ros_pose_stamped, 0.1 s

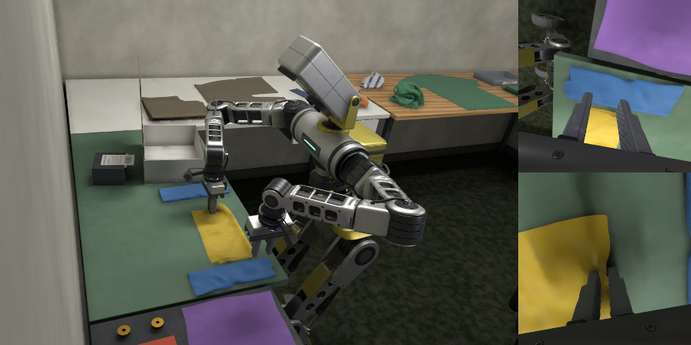R 374 -131 14, 0 5 -100, -1 -100 -5, 11. L 357 242 134, 0 -17 -99, 100 -1 0, 31. Base. Camera 790 1038 895, -38 -78 -50, -92 38 11
right_pose: {position: {x: 0.3743, y: -0.1307, z: 0.0136}, orientation: {x: -1.000, y: 0.007, z: -0.002, w: 0.027}}
right_gripper: {position: 0.0111}
left_pose: {position: {x: 0.3572, y: 0.2424, z: 0.1341}, orientation: {x: 0.706, y: 0.703, z: -0.061, w: 0.061}}
left_gripper: {position: 0.0306}
base: {forward: 0.0000, left: 0.0000, turn_left: 0.000}

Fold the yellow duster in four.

right_pose: {position: {x: 0.3744, y: -0.1287, z: 0.0126}, orientation: {x: -1.000, y: 0.003, z: -0.002, w: 0.027}}
right_gripper: {position: 0.0071}
left_pose: {position: {x: 0.3575, y: 0.2425, z: 0.1339}, orientation: {x: 0.706, y: 0.703, z: -0.061, w: 0.060}}
